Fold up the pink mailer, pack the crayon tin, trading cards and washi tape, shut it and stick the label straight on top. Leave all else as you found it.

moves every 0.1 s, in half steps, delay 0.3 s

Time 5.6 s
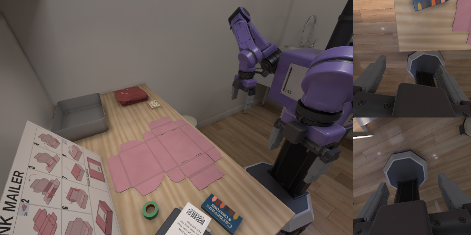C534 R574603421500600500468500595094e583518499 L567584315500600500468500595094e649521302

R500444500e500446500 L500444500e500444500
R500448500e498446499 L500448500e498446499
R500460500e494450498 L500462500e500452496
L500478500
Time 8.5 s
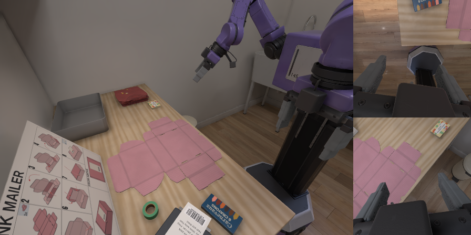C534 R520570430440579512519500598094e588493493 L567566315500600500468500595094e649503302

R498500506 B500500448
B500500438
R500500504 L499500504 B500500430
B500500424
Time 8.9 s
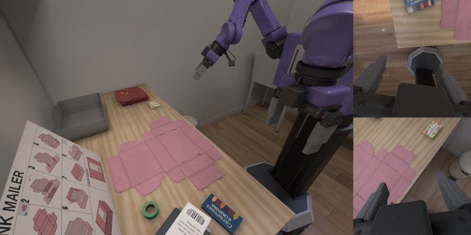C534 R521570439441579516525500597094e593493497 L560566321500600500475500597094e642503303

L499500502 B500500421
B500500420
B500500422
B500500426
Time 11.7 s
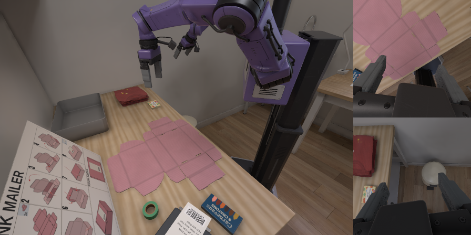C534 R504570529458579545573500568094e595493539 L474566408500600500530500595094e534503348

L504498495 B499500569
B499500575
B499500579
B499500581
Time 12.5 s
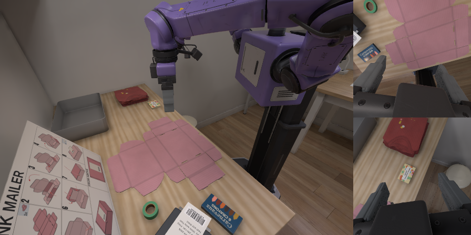C534 R479570486445579529546500589094e560493525 L492566362500600500497500600094e571503325

B499500559
B500500549
L497500501 B500500537
B500500524
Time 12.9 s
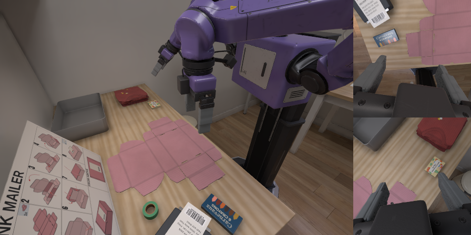C534 R471570452440579515524500597094e542493511 L514566335500600500473500596094e596503319

R500500504 L497500503 B500500512
R500500506
hold
hold
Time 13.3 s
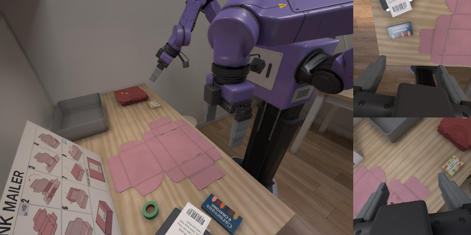C534 R470570436439579508512500599094e534493503 L526566324500600500462500592094e609503317

hold
hold
hold
hold
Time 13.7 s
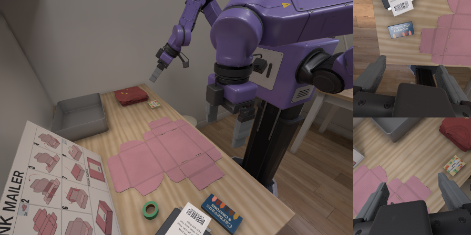C534 R470570436439579507512500599094e534493503 L526566324500600500461500592094e609503317

R506528500503486486500 L502522518500498500500
R515560501507472470500 L504548536500496500500
R523598502511454453500e440566540 L508582559500492500500
R528624506514442439500e428586539 L509602574500490500500
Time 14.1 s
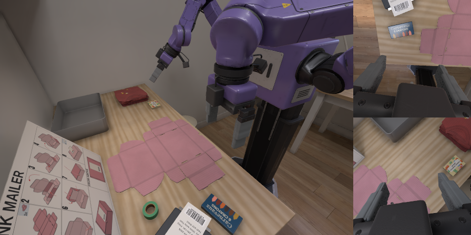C534 R470570436439579507512500599094e534493503 L526566324500600500461500592094e609503317

R533638508515436431500e423598529 L510614583500488500500
R535640509514434428500e426598511 L511620585500488500500
R535624509511440436500e436588495 L513620586500488500500e447510510
R530600507509450448500e449572487 L513618584502488501500e439512514
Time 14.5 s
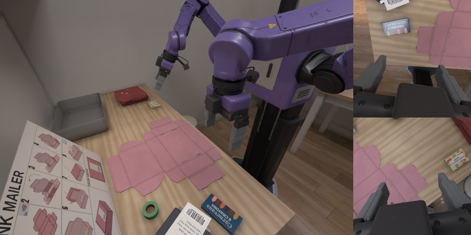C534 R473583436456590501490494599094e526501507 L527576331500600500458500591094e608503318

R520564503506466466500 L512606577502490501500e441512516
L510586564502492501500e446510518
R504508501500494494500 L506556541e463508514
Le483504506
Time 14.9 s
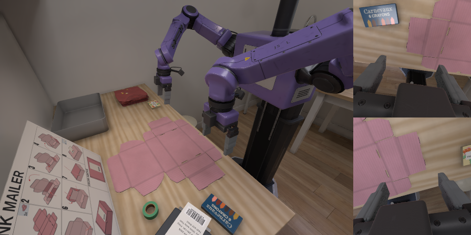C534 R479604437492600499455498589094e515516508 L529596345501600499452501588094e599504319

L502508507
hold
hold
hold
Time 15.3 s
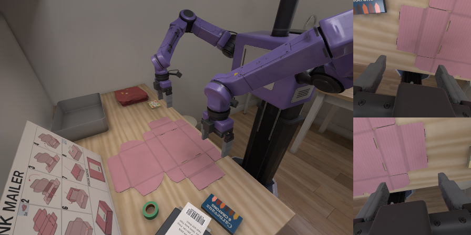C534 R480608437500600500448500586094e513519507 L530607353501600500449501586094e592506322

R483544494498500499500 L486542486501500503500
R466588487496500499500 L474586473503500503500e459550485
R449626483495500496500 L463624461505500504500e444576479
R445634482495500496500 L458634457507500505500e444586479
R458620486 L470622467e452576486
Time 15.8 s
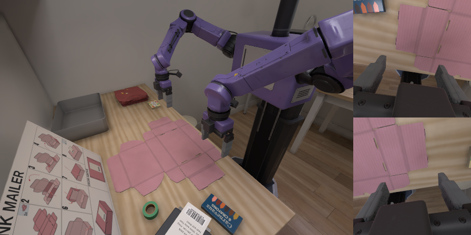C534 R479608437500600499449501586094e513519507 L530608354500600500449500586094e591506322

R479598492 L485600482e459560495
R495570496 L498572495e470542501
R503550499 L499550502e477528504
R504530495 L496530505
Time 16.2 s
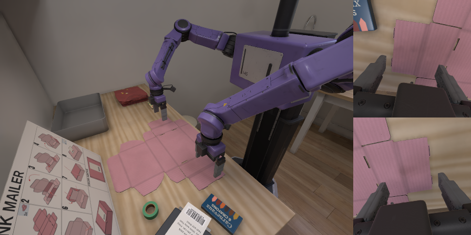C534 R471629435503600497449504586094e506531499 L524629347499600504449496586094e582519319

R503516493 L493514506
R507506488 L492506510
R508504484498500499500 L491504514
R507490486 L490490515504500501500
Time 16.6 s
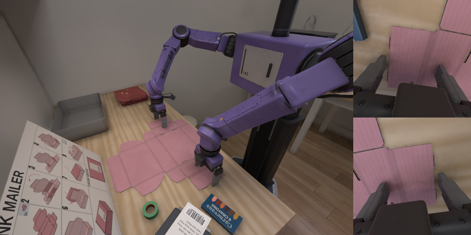C534 R471639434502600497449504586094e504536496 L523639347498600504449496586094e578524319

R507474488495500496500 L491474512506500502500
R507454486488500493500 L490454515511500506500
R514440480483500489494e509488538 L488440521517500511494
R518436475475500486500e507500543 L486436527524500515500
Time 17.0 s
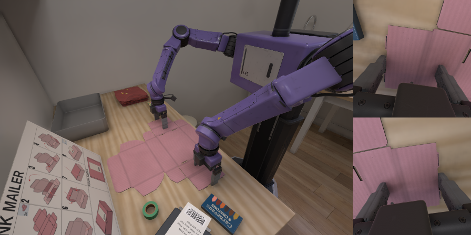C534 R472639433501600498449503586094e504536494 L522639348499600502449497586094e576524321

R523442468474500484488 L482440532528500517487
R521458467478500485500 L481456534524500515500
R523476466483500487500 L478472537e519510484
R521488465492500493500 L478484537509500503500
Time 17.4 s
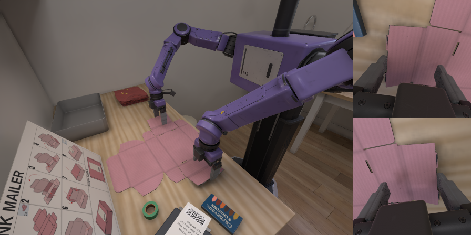C534 R472630432505600492449510585090e505533499 L521630349495600508449491585090e582521318

R520492465499500497505 L476490536503500499506
R503490458506500502500 L464490521495500496500
R479486454509500505505 L448486502489500494507
R450488441512500507500 L422488481488500493500
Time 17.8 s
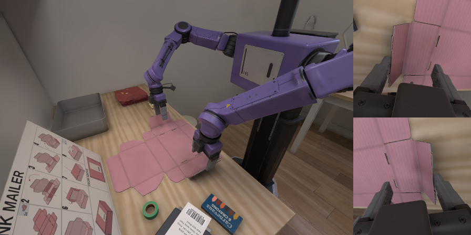C534 R475623427509598484450519584079e506532502 L519623354490598516450481584078e586521315

R430494431514500509503e489516398 L406494467486500491503e438524541
R423510426514500509500e489536387 L402510466488500493500e431544542
R428528430510500508500 L407528468489500494500e431558542
R447548448507500505500 L430546476493500497500e445558533
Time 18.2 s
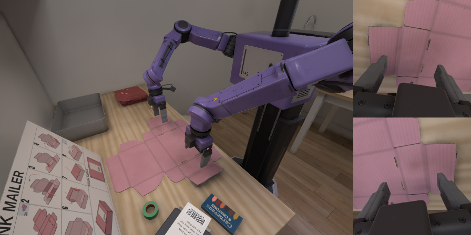C534 R473621420507599489449513585090e505530493 L512621355493599511449487585090e579520321

R466554466 L454554485494500498500
R485542484 L479542494
R494522493 L492524499
hold
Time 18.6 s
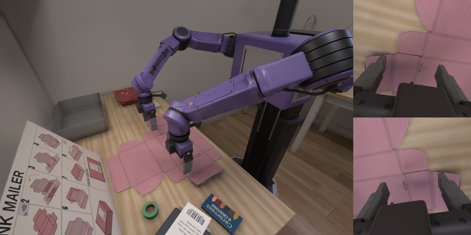C534 R461625409504600495449506586093e504537475 L496625350498600505449495586093e568528328

hold
hold
R498526499 L498524499
R498548499 L498546499
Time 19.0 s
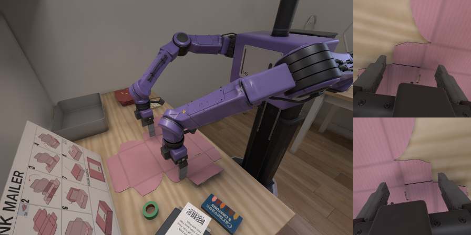C534 R459630407503600496449505586093e504542471 L494630349498600504449496586093e565532330

R498558499 L497558501
R499550497 L496550500
R501530496 L497530503
R505514493 L495514507
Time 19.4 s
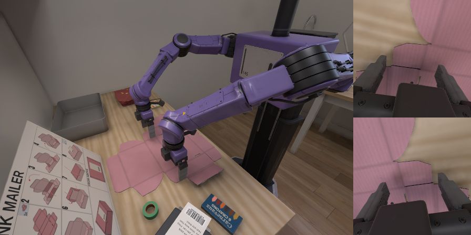C534 R459633407503600496449505586093e504544470 L494633349498600504449496586093e564534330

R509508488 L495506513
R510504485 L492504516
R511488483 L491488518
R510470485 L491470514e503488499
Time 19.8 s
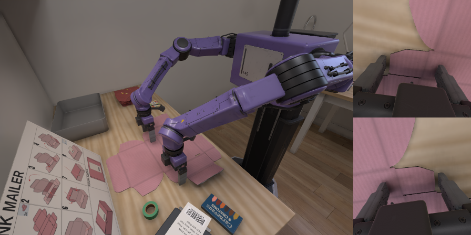C534 R459639407502600496449504586094e504547468 L493639349498600503449496586094e562538332

R511452483 L489450517e508478496
R515446482 L490444522505500504500
R505470498493500495500 L500470504509500505500
R491506518488500493500 L512506485512500507500
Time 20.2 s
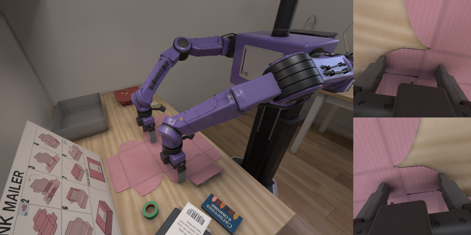C534 R459638405502600497449503586094e504546467 L492638351499600502449497586094e562537333

R485536522486500491500e491534535 L514534475514500507500
R489542513485500490500 L508540484516500508500
R503522497485500490500 L499520504515500510500
R512494485484500492500 L491494518515500510500
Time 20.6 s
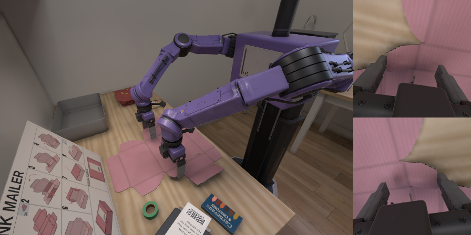C534 R460632405503600495449506586093e504543469 L492632351497600505449494586093e564535331

R515464476486500493500 L486466525514500509500
R519448471488500493487 L482450530512500507487
R522444463489500494500 L478444537509500505500
R532454450491500495478 L472450552509500505483
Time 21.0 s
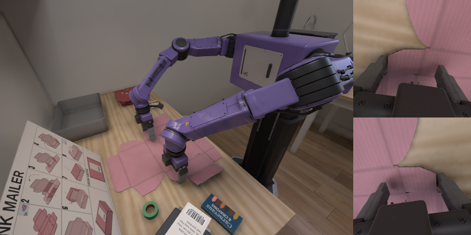C534 R459637406508599488449515585093e503548473 L493637350493599513449485585093e566538326

R525470456501500498500 L474468541500500500500
R524476458506500502486 L474476541495500496485
R527488457507500505500 L473488543493500495500e470504540
R529502457505500504487e507502464 L474504546494500498488
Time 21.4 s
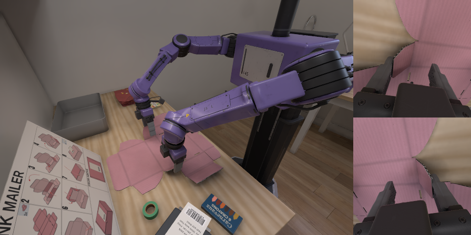C534 R463628401511598481450522584066e503544474 L490628355489598518450479584067e567535326

R527520457500500500500 L475520544500500500500
R524534458497500497493 L474534541503500503493
R523548462 L476548536505500504500
R521556467496500499500 L479558533
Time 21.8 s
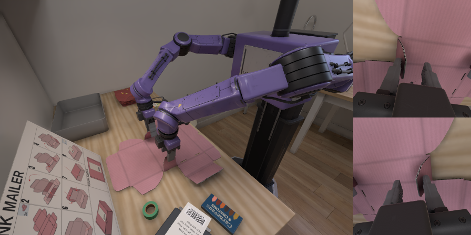C534 R466626394509598484450518584040e504541468 L485626362491598516450482584040e563534332

R515552478 L487552523
R507534488498500499507 L493534512500500500507
R499486504502500501500 L503486497
R492444516503500503517 L513444483497500497511
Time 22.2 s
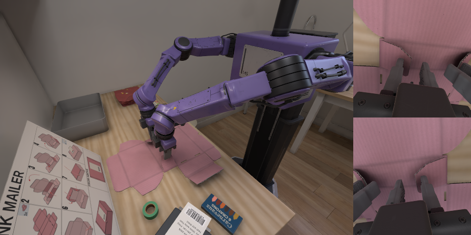C534 R470632388511598483450520584033e505546463 L482632368490598517450480584033e559540337

R489420530505500504500e493444536 L522420476495500496500e524440475
R497416544509500505517e494438545 L537416475491500495518e528432476
R519432565512500507500 L567432487486500493500e536424477
R541448586515500510513 L593448496483500489513e541416481
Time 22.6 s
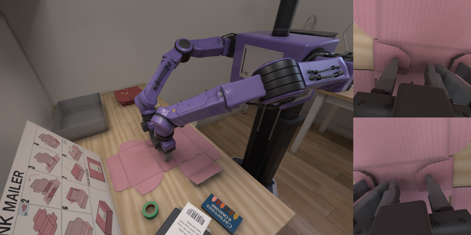C534 R471633387510598483450520584051e505546462 L481633369490598517450480584050e558540338

R566472604517500511500 L622470511483500489500e545412487
R584490612516500508507 L639490522485500490506e547418490
R595508619 L650506528e548426490
R596516621506500500505 L651516529494500493505e548436492
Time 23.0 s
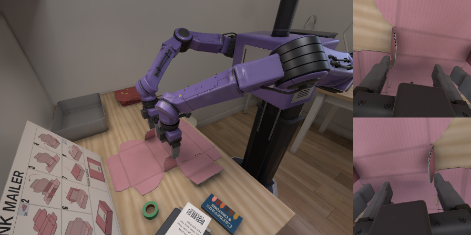C534 R472621396506599489449513585081e505535471 L490621366493599511449487585081e564528334

R593526618 L648524526e543446495
R587534611503500499500 L640534525e534458500
R570546588 L613544519
R552552562 L581552513
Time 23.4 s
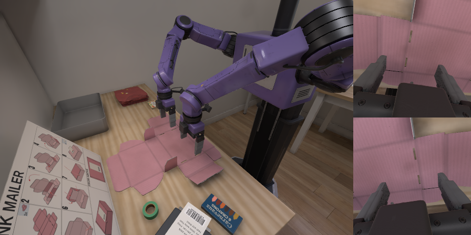C534 R486621414502600495449505586093e507524486 L512621370496600504449495586092e571515333

R528542534 L544540508
L520524503
hold
hold
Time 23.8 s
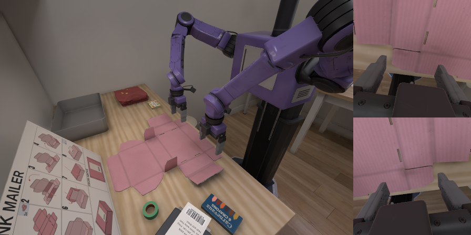C534 R498627430502600496449504586093e509522498 L532627373497600503449496586092e575510334

hold
hold
R500526500 L499526502
R499548502 L497548501
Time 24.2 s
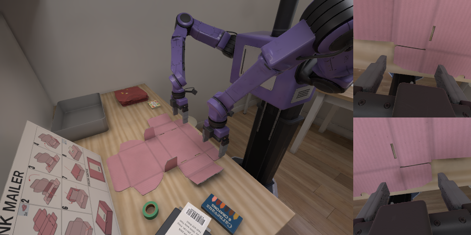C534 R500630432502600496449504586093e509522498 L534630374498600503449496586092e574510335

R501558503 L499558502e465532513
R500548500 L497548501
R504530495 L498530506
R505514491 L495514507
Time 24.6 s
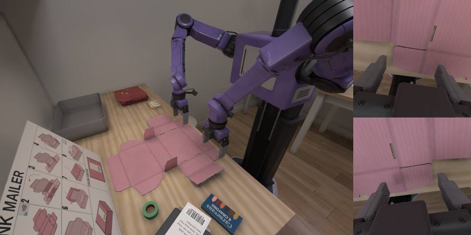C534 R500633432502600496449504586093e508524497 L535633374498600503449496586092e572512336

R509506488e496508492 L493506512
R510502485 L492502516
R510488485 L490488515
R507470486 L490470515
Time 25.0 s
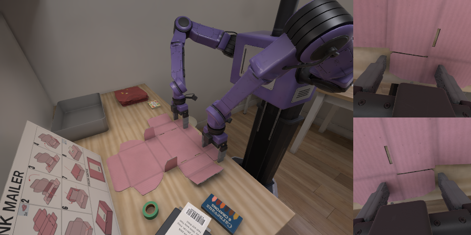C534 R500639432502600497449503586094e507526494 L534639374498600503449497586093e568515337

R511452483 L489452517503500503500
R514444480494500498500 L490444520505500504500
R506470496491500495500e506498534 L500470504509500505500e525488473
R492506516488500493500 L511504483512500507500e524506460
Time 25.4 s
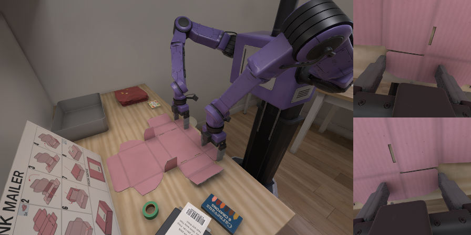C534 R501638430502600498449503586094e507526493 L533638376499600502449498586094e568515338

R485536522485500490500 L513534477516500508500e514522456
R488542515485500490500 L507540486516500508500e506526466
R501520496485500490500 L499522504515500510500e505520474
R513494483484500492500 L491494518515500510500e512508479
